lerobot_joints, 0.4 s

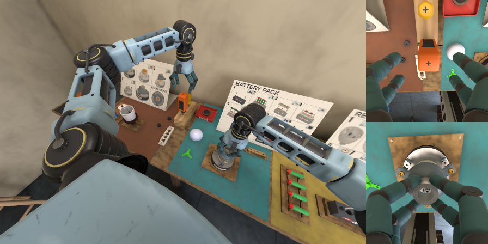R joints 81 5 -91 84 -100 86 -23, 428 67 124, 1 1 -100, 23 -97 -1, 10, tips 18 -15 129, 19 11 130, -19 11 130, -19 -13 130. L joints 102 65 -93 86 -86 98 -57, 503 395 264, 0 1 -100, 22 -98 -1, 69, tips 19 43 131, 19 -43 131, -19 -42 131, -19 42 131. Torso joints 725. Base. Head 41 50. Camera 112 53 618, 48 42 -77, 66 -75 0
{"right_j1.pos": 80.6, "right_j2.pos": 4.7, "right_j3.pos": -91.3, "right_j4.pos": 84.1, "right_j5.pos": -99.6, "right_j6.pos": 86.3, "right_j7.pos": -23.4, "right_grip.pos": 9, "right_thumb_x.pos": 18.4, "right_thumb_y.pos": -15.3, "right_thumb_z.pos": 129.4, "right_index_x.pos": 18.6, "right_index_y.pos": 11.0, "right_index_z.pos": 130.4, "right_middle_x.pos": -18.6, "right_middle_y.pos": 10.8, "right_middle_z.pos": 129.8, "right_ring_x.pos": -18.6, "right_ring_y.pos": -13.0, "right_ring_z.pos": 129.9, "left_j1.pos": 102.4, "left_j2.pos": 64.9, "left_j3.pos": -93.2, "left_j4.pos": 85.6, "left_j5.pos": -85.8, "left_j6.pos": 98.5, "left_j7.pos": -56.6, "left_grip.pos": 62, "left_thumb_x.pos": 18.8, "left_thumb_y.pos": 42.5, "left_thumb_z.pos": 130.9, "left_index_x.pos": 18.6, "left_index_y.pos": -42.7, "left_index_z.pos": 130.9, "left_middle_x.pos": -18.6, "left_middle_y.pos": -42.4, "left_middle_z.pos": 130.7, "left_ring_x.pos": -18.6, "left_ring_y.pos": 42.4, "left_ring_z.pos": 130.6, "t1.pos": 725.3, "forward.pos": 0.0, "left.pos": 0.0, "turn_left.pos": 0.0, "pan.pos": 41.4, "tilt.pos": 50.3}

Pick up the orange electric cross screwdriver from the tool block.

{"right_j1.pos": 79.0, "right_j2.pos": 3.8, "right_j3.pos": -92.6, "right_j4.pos": 82.0, "right_j5.pos": -100.5, "right_j6.pos": 84.9, "right_j7.pos": -23.6, "right_grip.pos": 0, "right_thumb_x.pos": 18.5, "right_thumb_y.pos": -6.6, "right_thumb_z.pos": 126.4, "right_index_x.pos": 19.6, "right_index_y.pos": -8.0, "right_index_z.pos": 120.5, "right_middle_x.pos": -17.6, "right_middle_y.pos": -7.3, "right_middle_z.pos": 120.1, "right_ring_x.pos": -17.6, "right_ring_y.pos": 9.6, "right_ring_z.pos": 118.2, "left_j1.pos": 99.2, "left_j2.pos": 67.0, "left_j3.pos": -94.3, "left_j4.pos": 89.6, "left_j5.pos": -87.2, "left_j6.pos": 94.1, "left_j7.pos": -54.4, "left_grip.pos": 56, "left_thumb_x.pos": 18.8, "left_thumb_y.pos": 40.6, "left_thumb_z.pos": 130.9, "left_index_x.pos": 18.6, "left_index_y.pos": -40.1, "left_index_z.pos": 130.9, "left_middle_x.pos": -18.6, "left_middle_y.pos": -39.8, "left_middle_z.pos": 130.7, "left_ring_x.pos": -18.6, "left_ring_y.pos": 39.8, "left_ring_z.pos": 130.6, "t1.pos": 725.3, "forward.pos": 0.0, "left.pos": -0.1, "turn_left.pos": 0.0, "pan.pos": 41.3, "tilt.pos": 50.3}
